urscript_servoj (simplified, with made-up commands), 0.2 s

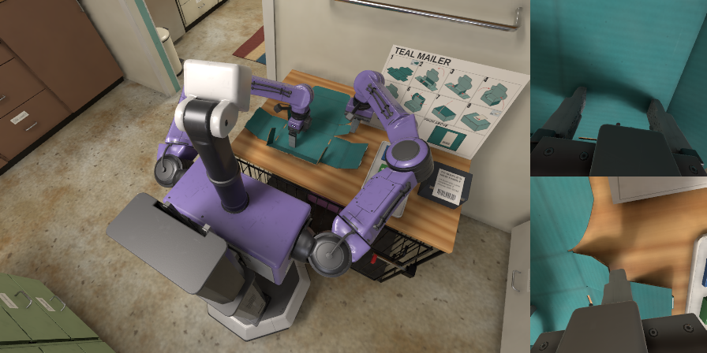R joints 115 20 59 66 -30 -98 65, 612 -146 51, 0 0 -100, 2 -100 0, 0. L joints 119 18 59 91 -37 -85 -6, 503 43 15, 0 0 -100, -100 2 0, 85. Torso joints 437. Base. Camera -126 -226 798, 43 31 -85, 50 -86 -7
right: servoj([1.9996, 0.3539, 1.0275, 1.1454, -0.5251, -1.7028, 1.1380])
right: rq_move(255)
left: servoj([2.0763, 0.3085, 1.0378, 1.5853, -0.6396, -1.4758, -0.1004])
left: rq_move(23)
set_torso([0.437])
set_base([0.000, 0.000, 0.0000])

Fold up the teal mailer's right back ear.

right: servoj([2.0133, 0.2724, 1.0409, 1.0723, -0.4613, -1.7524, 1.1711])
left: servoj([2.0584, 0.3015, 1.0237, 1.5827, -0.6621, -1.4516, -0.0905])
left: rq_move(22)
set_torso([0.436])
set_base([0.000, 0.000, 0.0001])
